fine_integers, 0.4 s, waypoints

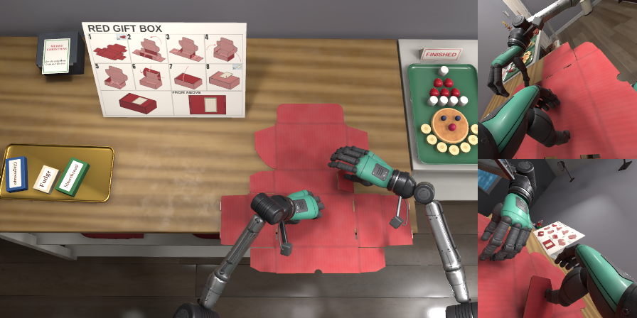R 631 -79 926, 34 55 -77, 37 67 64, 56, tips 15 11 124, 21 82 125, 4 83 125, -12 83 122, -28 85 109. L 512 33 878, 1 -1 -100, -23 97 -1, 57, tips 15 -11 125, 21 -82 126, 4 -82 125, -13 -83 121, -27 -85 109. Base. Camera 268 220 2164, 31 -2 -95, -4 -100 0
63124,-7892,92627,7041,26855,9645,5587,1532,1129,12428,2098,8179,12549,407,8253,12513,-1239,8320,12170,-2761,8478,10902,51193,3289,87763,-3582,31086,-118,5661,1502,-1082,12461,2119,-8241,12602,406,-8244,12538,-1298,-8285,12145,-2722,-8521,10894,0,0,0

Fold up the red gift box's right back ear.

63436,-6423,90015,7070,26854,9666,5434,1634,1239,12430,2093,8176,12544,408,8236,12510,-1243,8251,12168,-2755,8462,10905,51138,3302,86575,-3582,31145,-221,4152,1643,-1668,12467,2096,-8144,12501,434,-8182,12553,-1240,-8332,12162,-2734,-8561,10917,0,3,-1
